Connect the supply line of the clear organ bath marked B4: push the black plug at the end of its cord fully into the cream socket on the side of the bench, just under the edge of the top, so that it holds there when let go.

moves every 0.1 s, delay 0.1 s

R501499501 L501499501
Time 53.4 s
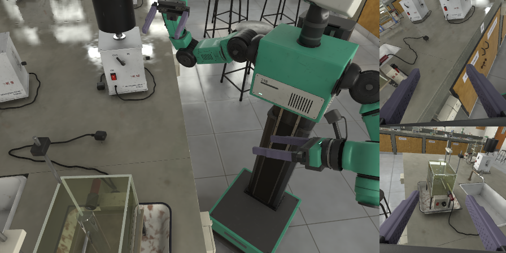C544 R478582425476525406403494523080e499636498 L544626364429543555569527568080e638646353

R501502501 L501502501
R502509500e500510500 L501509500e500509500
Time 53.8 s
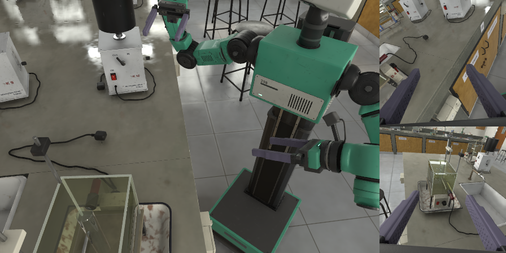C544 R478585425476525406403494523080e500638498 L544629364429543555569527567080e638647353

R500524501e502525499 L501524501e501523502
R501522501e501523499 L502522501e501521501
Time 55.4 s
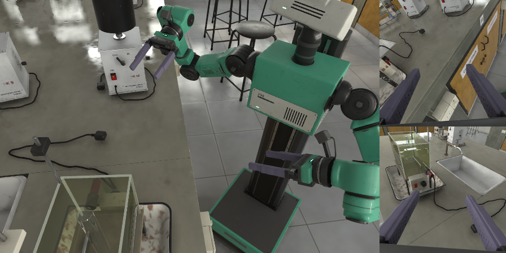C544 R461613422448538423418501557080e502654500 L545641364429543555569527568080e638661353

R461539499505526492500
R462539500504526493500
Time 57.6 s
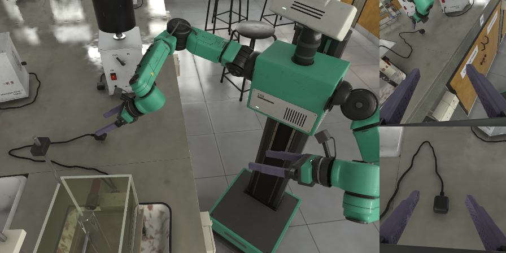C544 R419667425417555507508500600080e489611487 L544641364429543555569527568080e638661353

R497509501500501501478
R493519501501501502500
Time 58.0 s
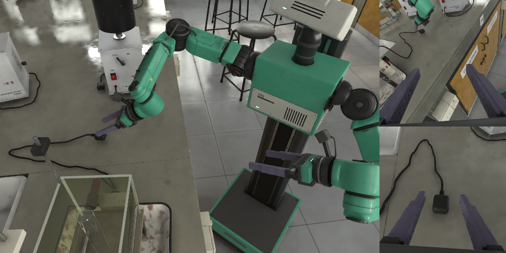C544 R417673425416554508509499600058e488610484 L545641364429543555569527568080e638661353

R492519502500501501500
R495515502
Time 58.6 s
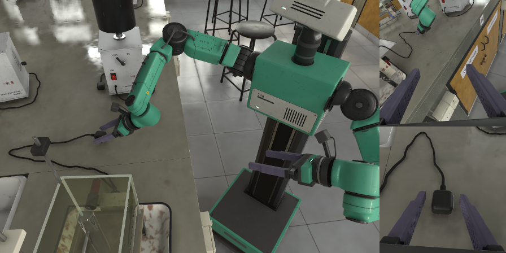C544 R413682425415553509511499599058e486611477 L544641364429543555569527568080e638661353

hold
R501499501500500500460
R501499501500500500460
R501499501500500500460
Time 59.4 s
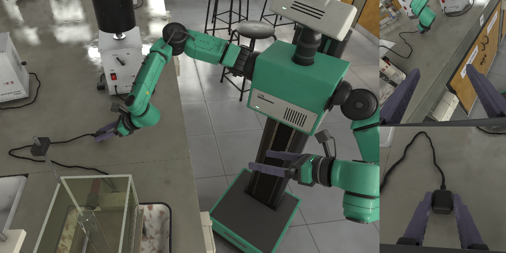C544 R413682425416553509511499599035e486611477 L545641364429543555569527567080e638661353

R502491500
R503483500
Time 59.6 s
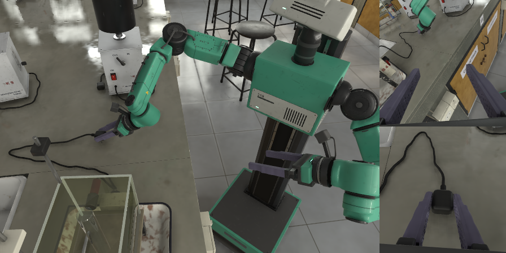C544 R413681425416553510511499599035e486611477 L544641364429543555569527568080e638661353

R507476498
R509474496
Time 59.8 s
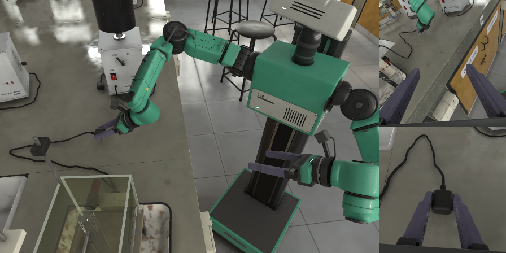C544 R413678425416553509511499599035e486610478 L544641364429543555569527567080e638661353

R507482498
hold
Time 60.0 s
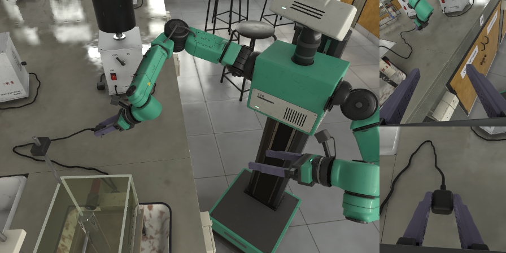C544 R415672424416553509511499599035e487609480 L545641364429543555569527567080e638661353

R501498500
hold
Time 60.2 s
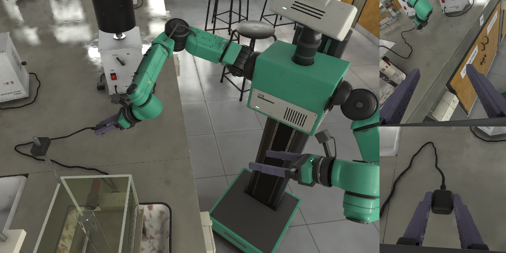C544 R416672424416553510511499599035e487609481 L545641364429543555569527567080e638661353

hold
R507505493491499498500
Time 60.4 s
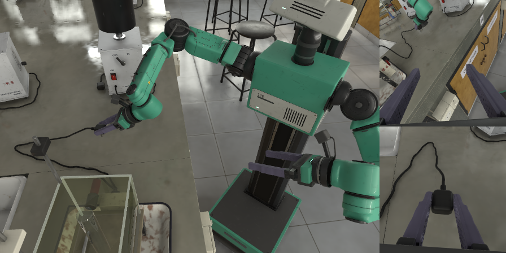C544 R415672424416553510511499599035e487609480 L544641364429543555569527568080e638661353

R513511485482498494500
R518513479476497491500
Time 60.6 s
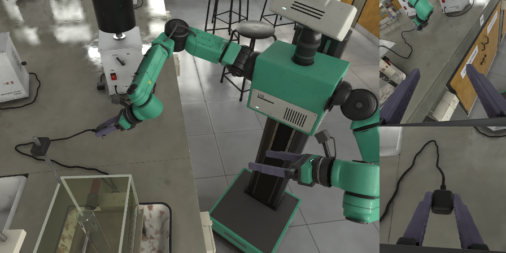C544 R417674422417555504510507599035e487610481 L544641364429543555569527568080e638661353

R521511476473496489500
R524507474472497487500
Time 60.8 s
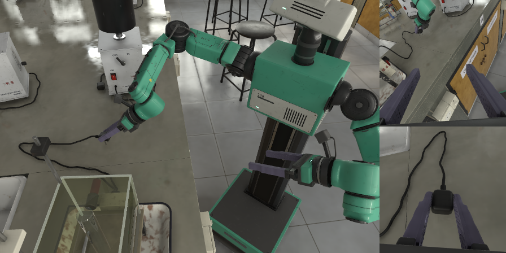C544 R421677417421561492509524597035e488613485 L544641364429543555569527567080e638661353

R526503474472497486500
R527500474473498485500
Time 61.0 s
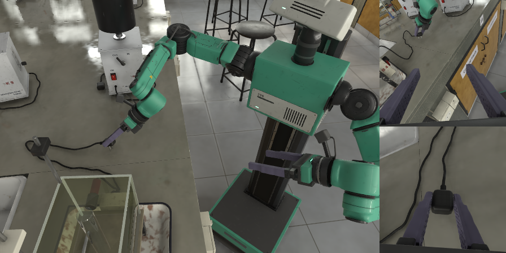C544 R426678411427565478511543590035e489617490 L544641364429543555569527567080e638661353

R528497474474498484500
R529494475475498483500
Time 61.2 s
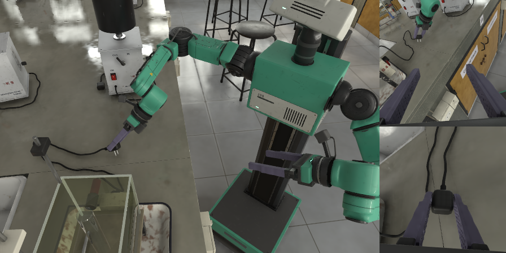C544 R431678406435567464515558580035e491622495 L544641364429543555569527567080e638661353

R530493475475498482500
R531491475476498481500
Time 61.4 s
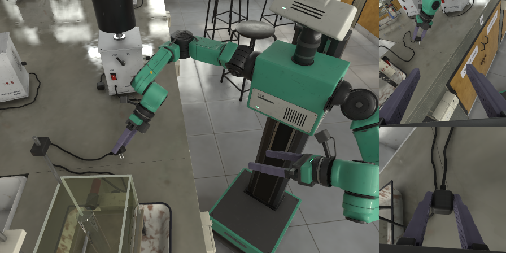C544 R437677400444567451522569568035e492627497 L544641364429543555569527567080e638661353

R532490475476498481500
R534489476477498479500
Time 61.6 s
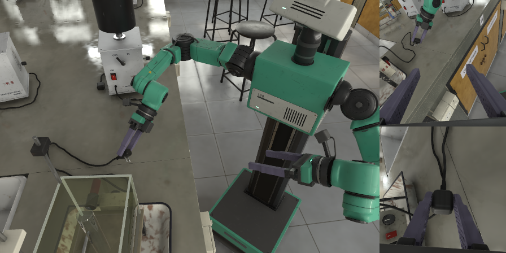C544 R443675395454564439532577556035e494630499 L544641364429543555569527567080e638661353

R536488477478498478500e504506505
R537487477479499477500e502503502
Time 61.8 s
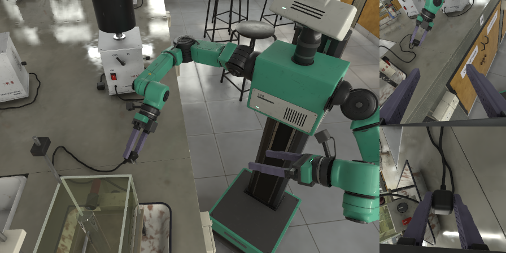C544 R450673389464559428544579543035e495633501 L544641364429543555569527567080e638661353

R539488477480499476500
R540488477481499475500
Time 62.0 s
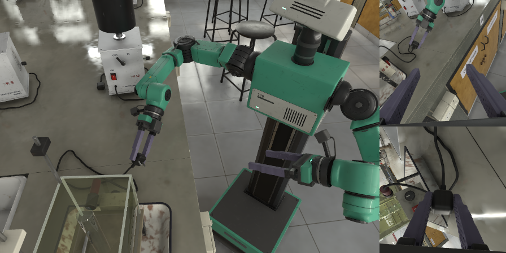C544 R458671384474553419557576531035e496634501 L544641364429543555569527567080e638661353

R541489479483499475500
R543490481485500474500
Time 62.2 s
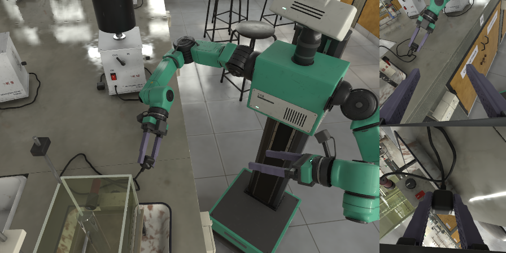C544 R466669379483546413570568522035e496634501 L544641364429543555569527567080e638661353

R544492482487501473500
R541495485489501475500
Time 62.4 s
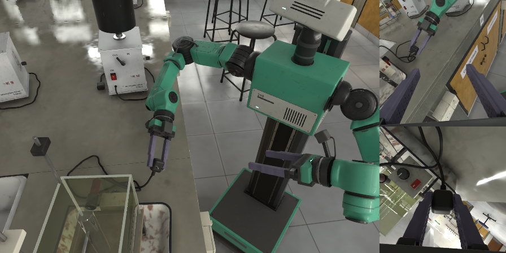C544 R475667375490539408582555515035e495635500 L544641364429543555569527568080e638661353

R538497488492501478500
R538501489494502478500
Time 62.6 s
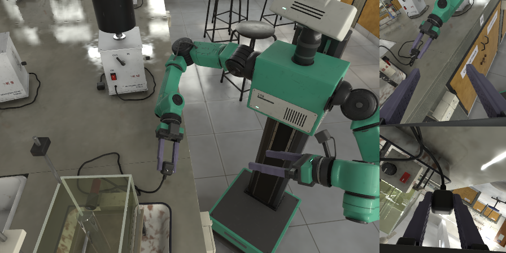C544 R483666372496533406591541510035e495636499 L544641364429543555569527568080e638661353

R538505490497504478500
R534508492499505480500
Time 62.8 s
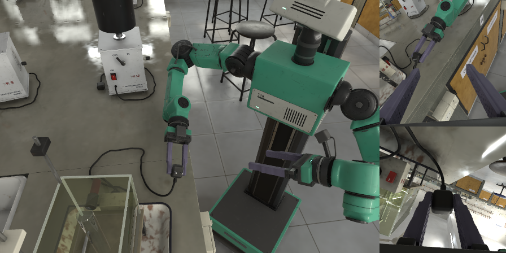C544 R490667369499530405596526507035e494638498 L544641364429543555569527567080e638661353

R528510495501505483500
R529515496503507483500
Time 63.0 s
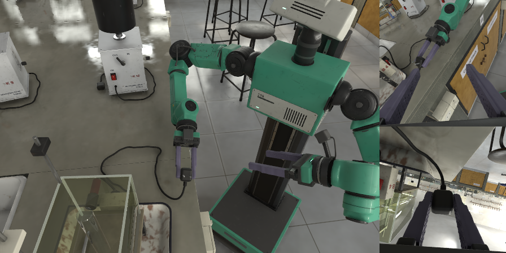C544 R497669367499530405599513502035e493637496 L545641364429543555569527568080e638661353

R534522496505511480500
R536531498509515479500
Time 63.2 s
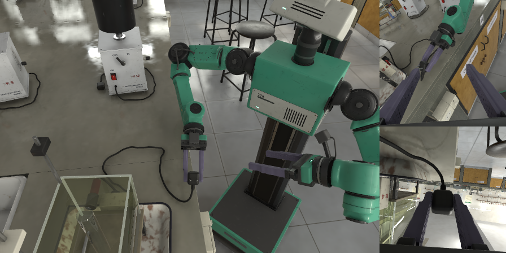C544 R503672366497532405600500496035e492638494 L544641364429543555569527568080e638661353

R535537500512518479500
R531540501514520482500
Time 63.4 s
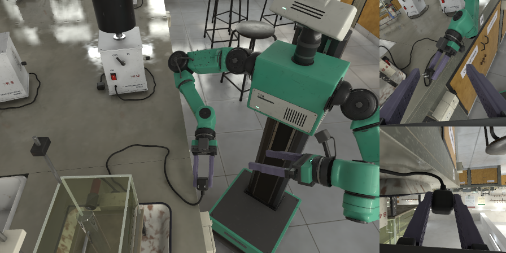C544 R510679365491539408598485484035e492645490 L545641364429543555569527567080e638661353

R528542503515521484500
R523543504516523486500
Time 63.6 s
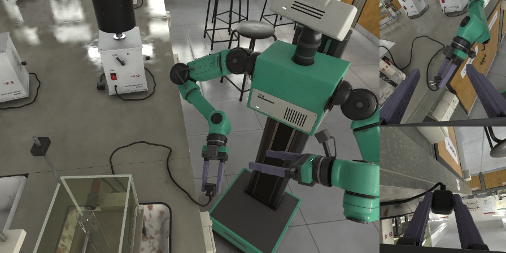C544 R516687365484549414591475468035e493654484 L545641364429543555569527567080e638661353

R518542504516524488500
R515539504516525491500
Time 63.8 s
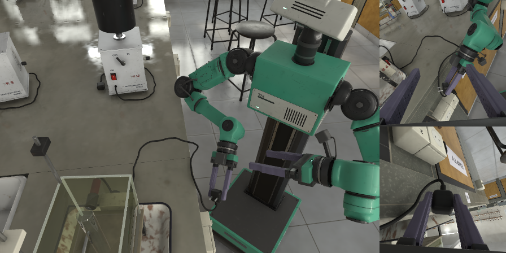C544 R521696366475560424582471450035e498664476 L545641364429543555569527568080e638661353

R514537505516526493500
R512535505516527494500
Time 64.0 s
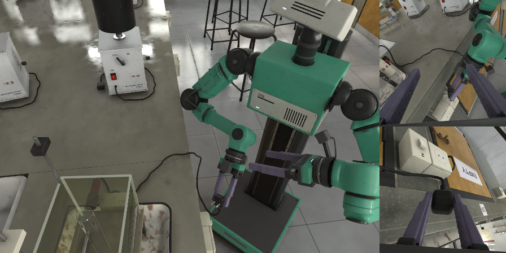C544 R524705367467570437569473433035e504673468 L545641364429543555569527568080e638661353

R510533503515527495500
R508531501515527497500
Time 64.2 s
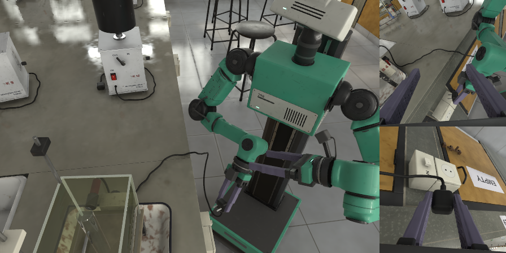C544 R527713367459578453553479418035e512679459 L545641364429543555569527567080e638661353

R507528500514527498500
R506521499512523499500
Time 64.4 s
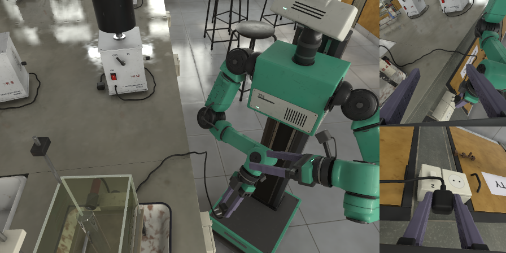C544 R528720367453584471535488407035e521682450 L545641364429543555569527568080e638661353

R505515499510518500500
R503509500506511500500
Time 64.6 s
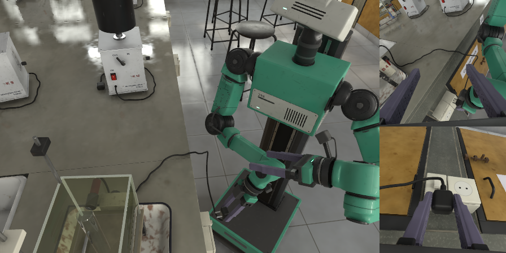C544 R529724367450586487519496402035e529682443 L545641364429543555569527568080e638661353

hold
hold
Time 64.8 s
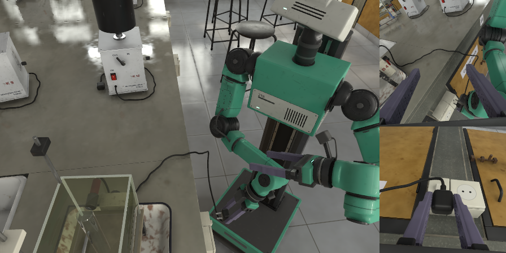C544 R530726366449586494513500401035e533681438 L545641363429543555569527568080e638661353

hold
hold
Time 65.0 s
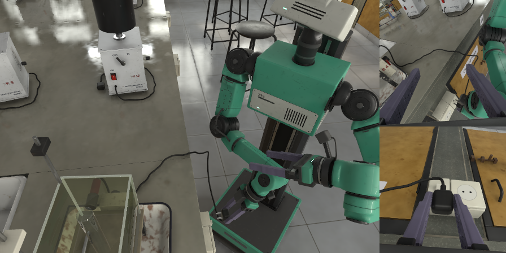C544 R530726367449586493513500401035e533681438 L545641364429543555569527568080e638661353

R499499501
R498499501
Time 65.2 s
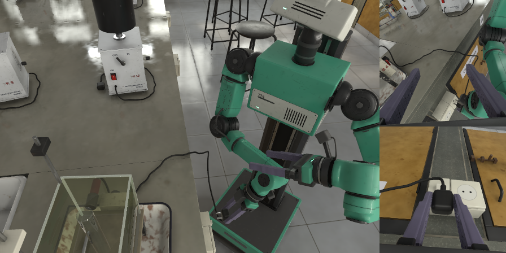C544 R530726367450586493513500401035e533681438 L545641364429543555569527568080e638661353

hold
hold
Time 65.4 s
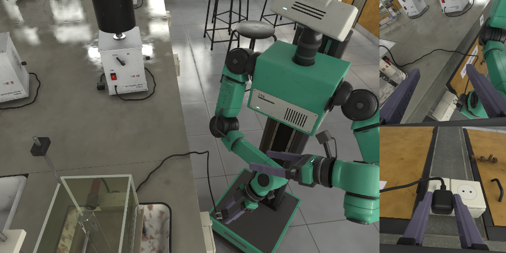C544 R529726367449586493513500401035e533681438 L545641364429543555569527568080e638661353

hold
Re495498497
Re487494494
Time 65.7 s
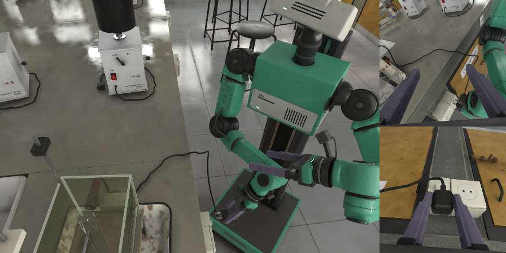C544 R529726367449586493513500401035e532681438 L545641364429543555569527568080e638661353

Re482490492
Re480488491
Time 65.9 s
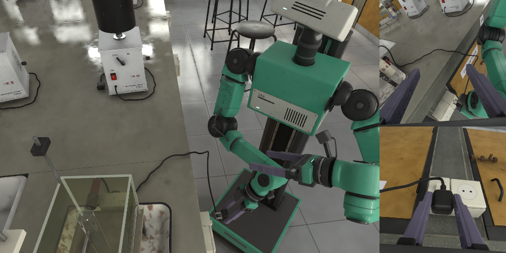C544 R529726366449586493513500401035e530680437 L545641364429543555569527568080e638661353

R501506495e488489488
R501518484500501499500e503492483
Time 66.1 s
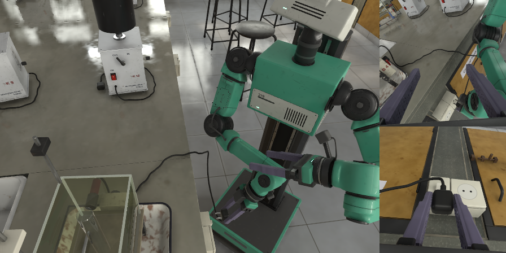C544 R529726366449586493513499401035e526678436 L545641364429543555569527568080e638661353

R503527474e516492478
R504531470e523490475
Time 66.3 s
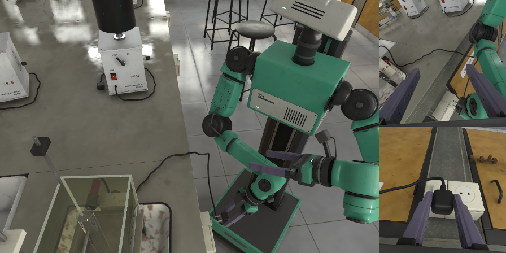C544 R529729363449586494512500401035e526676432 L545641364429543555569527568080e638661353

R503527473499500500500e522488476
R500519480
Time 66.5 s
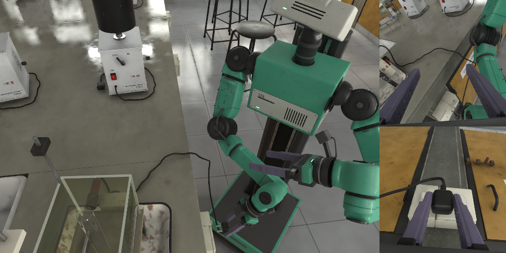C544 R530736357449586495511501401035e531674427 L545641364429543555569527568080e638661353

R498511488
R497506494499500499500
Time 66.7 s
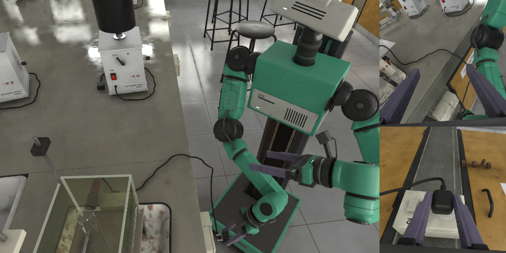C544 R530741352449586495511501401035e535671422 L545641363429543555569527568080e638661353

R495502497
R494499499
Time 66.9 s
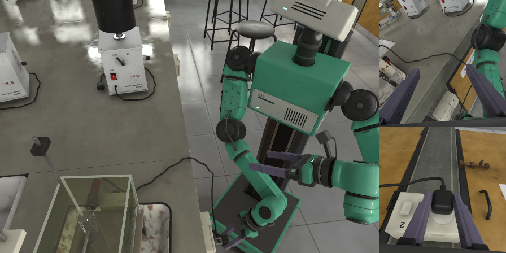C544 R529742351449586495511500401035e536671421 L545641364429543555569527568080e638661353

R494499500
R494499501
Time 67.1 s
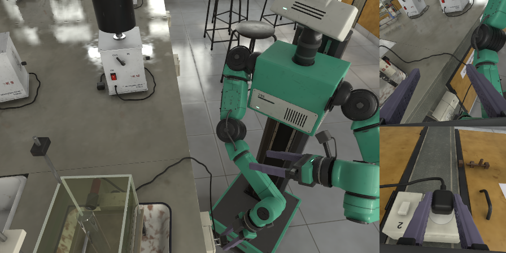C544 R528742350450586494511500401035e536670421 L545641364429543555569527568080e638661353

R493499501
R492499500
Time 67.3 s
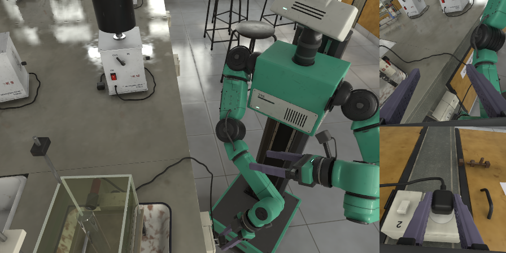C544 R527743350450586494511500401035e536670421 L545641364429543555569527568080e638661353

R493499500
hold
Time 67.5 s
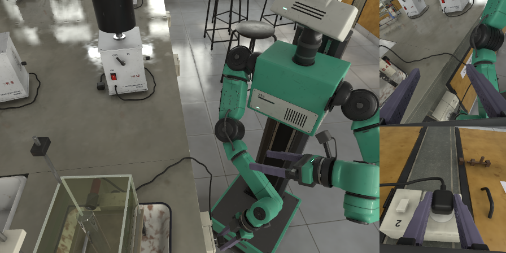C544 R525743350450586494511500401035e535670421 L545641364429543555569527568080e638661353

hold
hold
